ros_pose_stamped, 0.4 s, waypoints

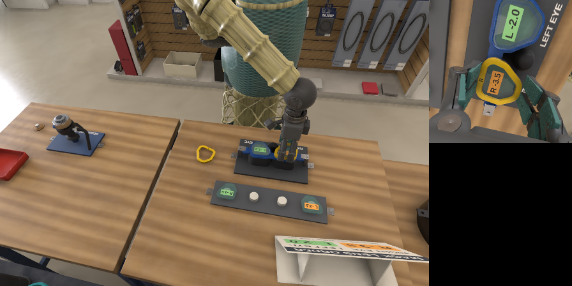R 639 55 78, 0 -1 -100, -99 16 0, 70. Camera 1202 -102 758, -65 -10 -76, -8 100 -6
pose: {position: {x: 0.6390, y: 0.0554, z: 0.0783}, orientation: {x: 0.648, y: -0.762, z: 0.001, w: 0.003}}
gripper: {position: 0.0696}

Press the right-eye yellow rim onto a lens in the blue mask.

pose: {position: {x: 0.6390, y: 0.0550, z: 0.0587}, orientation: {x: 0.648, y: -0.762, z: 0.001, w: 0.004}}
gripper: {position: 0.0594}
